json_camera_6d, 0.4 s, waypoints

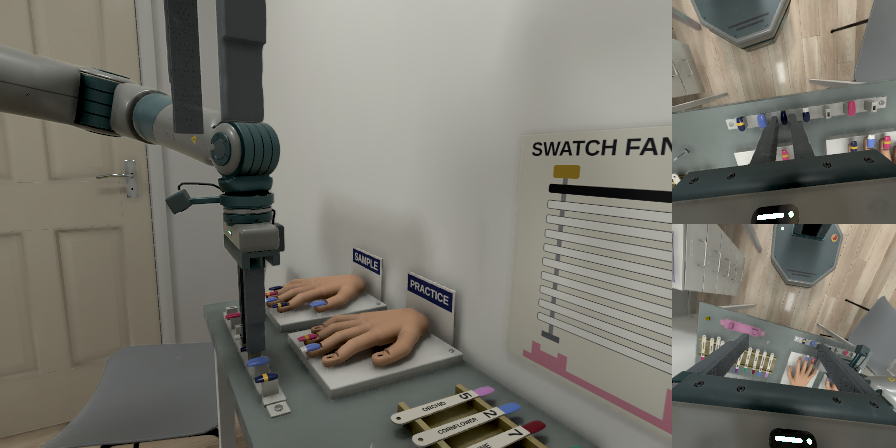R -95 -84 293, 0 99 16, -55 -14 83, 128. L -116 159 545, 0 99 17, -42 -15 89, 21. Camera 288, 0 -99 -17
{"right": {"position": [-0.095, -0.084, 0.293], "rotation": [-0.837, 0.088, -0.539, -0.546, -0.139, 0.826], "gripper": 0.128}, "left": {"position": [-0.116, 0.159, 0.545], "rotation": [-0.907, 0.074, -0.414, -0.421, -0.152, 0.894], "gripper": 0.021}}

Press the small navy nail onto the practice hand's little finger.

{"right": {"position": [-0.096, -0.084, 0.293], "rotation": [-0.838, 0.088, -0.539, -0.546, -0.139, 0.826], "gripper": 0.128}, "left": {"position": [-0.117, 0.161, 0.545], "rotation": [-0.908, 0.074, -0.413, -0.419, -0.152, 0.895], "gripper": 0.021}}
